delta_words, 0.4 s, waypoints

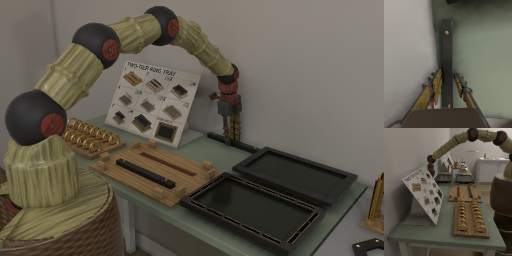R 169 624 1454, 12 98 13, -64 17 -74, 36. Base. Camera 635, 1 37 93, 100 -2 0

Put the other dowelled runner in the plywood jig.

R down 1 close 26 B500499500
